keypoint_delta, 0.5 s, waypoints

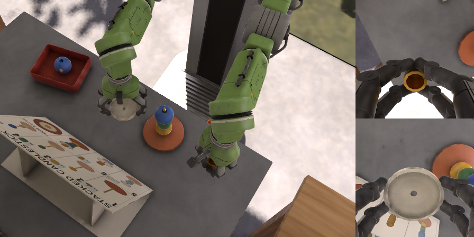R -100 915 504, 0 100 -1, 100 0 2, 66, tips 18 -43 147, 18 39 146, -18 40 146, -18 -42 146. L 135 858 322, 0 100 0, -59 0 81, 0, tips 20 6 146, 18 -8 146, -18 -7 146, -18 9 146. Base. Camera 1073, 5 89 46, 100 -5 0

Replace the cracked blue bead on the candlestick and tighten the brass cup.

R596465496516501501486501501t500504499i500489499m500488498r500515498 L501499500499501500499501500t499493497i500511495m500511495r500489495 B500500500
